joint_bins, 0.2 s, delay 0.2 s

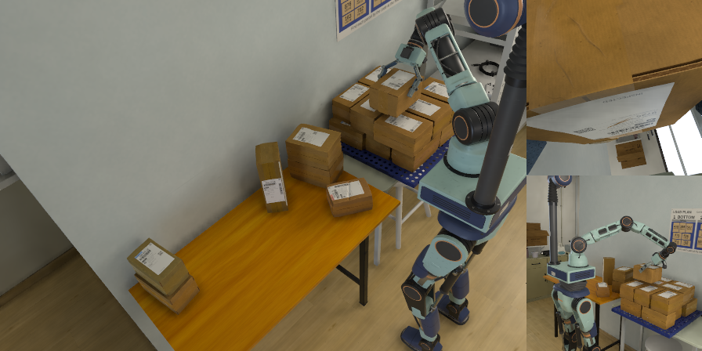R joints 32 61 -27 65 48 101 27, 478 -256 1032, 0 70 -71, -100 0 0, 135. Torso joints 450. Base. Camera -332 1011 2027, 60 -41 -68, -67 -72 -16

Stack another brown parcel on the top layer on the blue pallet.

128 131 129 130 129 123 126 238 128 128 128 128
